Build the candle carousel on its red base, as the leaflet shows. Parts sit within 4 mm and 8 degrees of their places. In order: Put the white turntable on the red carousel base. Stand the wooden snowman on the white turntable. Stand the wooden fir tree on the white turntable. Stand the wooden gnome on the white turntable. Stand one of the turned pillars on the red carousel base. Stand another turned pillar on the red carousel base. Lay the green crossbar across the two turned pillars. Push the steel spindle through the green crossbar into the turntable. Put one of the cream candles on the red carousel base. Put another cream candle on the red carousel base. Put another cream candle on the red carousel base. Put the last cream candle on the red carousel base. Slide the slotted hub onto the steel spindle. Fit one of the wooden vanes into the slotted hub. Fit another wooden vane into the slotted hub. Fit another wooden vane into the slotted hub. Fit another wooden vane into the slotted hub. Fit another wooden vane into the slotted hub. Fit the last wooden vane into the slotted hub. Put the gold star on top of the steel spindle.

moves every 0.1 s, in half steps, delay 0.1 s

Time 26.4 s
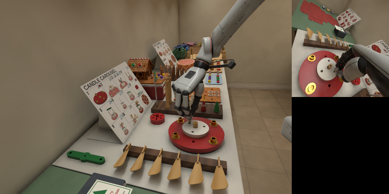C524 R534598417497600499416497446009t521551676i534580678m509582678r485561579l469560572e609463384

R503500499499500506500
R504502500500500509500
R504502500500500509500
R504502500499500506500
R503504499
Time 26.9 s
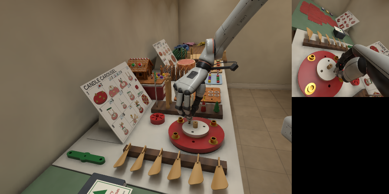C524 R534599417491600498416491446009t521551676i534580678m509582678r485561579l469560572e609463385

R501506498
R501506498
R501506498
R501504498m499494498
R501504498
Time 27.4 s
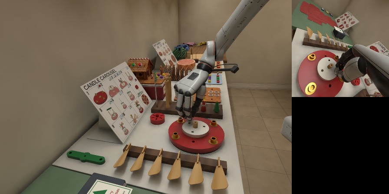C524 R534600417490599497416490446009t521551676i534580678m509582678r485561579l469560572e609463386

hold
hold
hold
R500502500
R500506500
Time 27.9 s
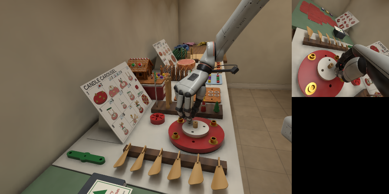C524 R534601417490599497416490446008t521551676i534580678m508581678r485561579l469560572e608464387

R501508498
R501506498t501506498i499497499m500496498
Rt500502500i500499500m500499500
R503500499t500499500i500501500m500501500
Rt500499500i500502500m500502500
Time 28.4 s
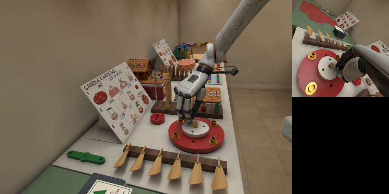C524 R534603417490600497416491446010t521550676i534580678m508581678r485561579l469560572e608464387

Rt500498500i500502500m500502500
Rt500497500i500503500m500503500
Rt500494500i500507500m500507500r500499502l500499502
Rt500494500i500508500m500507500l500500504
Rr500497508l500498505
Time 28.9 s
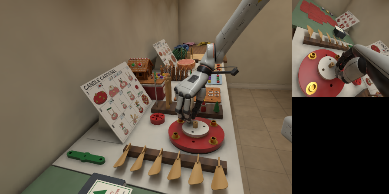C524 R534603417490600497416491446023t521544676i534588678m508589678r485560581l468559574e608464387

Rr500498506l502497508
R500496500
R500486500r500500503l501500504
R503472499r500500503l500500503
R510458503r500500503
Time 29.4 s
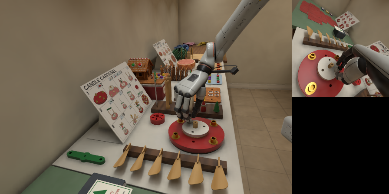C524 R534600417490599498416491446027t521542676i534590678m508590678r486558589l469557582e609463386

R520450510r500500503
R536448522501496498500r500500503l501499501
R550450534500494496500
R564460543498494495500
R573472550498492495500r500500501
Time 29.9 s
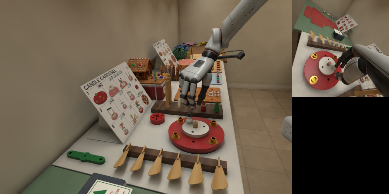C524 R545587425491600498418492443027t521542676i534590678m508590678r486558593l470555585e617459382

R577488552501492494500
R575506551501492494500
R574526548499492493500
R571540546500492491500
R559542538501494494500
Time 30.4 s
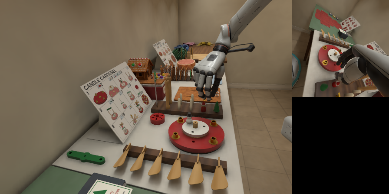C524 R565590439495600498422495437027t521542676i534590678m508590678r486557594l470555585e620462390

R548536533502496496500
R536526522502498496500
R524516514
R514508507
R507504504
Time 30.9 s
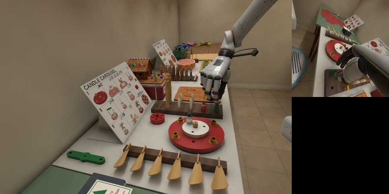C524 R574597445497600498423496436027t521542676i534590678m508590678r486557594l470555585e621466397

R504502502
hold
hold
hold
R503510499
R503520499
